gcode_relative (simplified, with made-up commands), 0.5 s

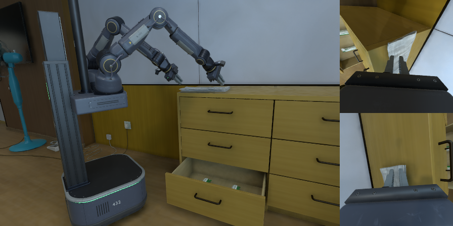R 696 -399 802, 72 -1 -70, -67 -29 -68, 14. L 546 -162 810, 73 -1 -68, 63 37 68, 14. Camera -258 -1247 921, 53 81 -24, 83 -56 -5

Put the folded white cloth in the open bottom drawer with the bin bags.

T1 G91 G1 X7.6 Y15.7 Z18.5 A18.0 B15.5 C-20.6 S13.6
T2 G91 G1 X19.2 Y-0.7 Z15.1 A-14.1 B7.0 C26.2 S13.7
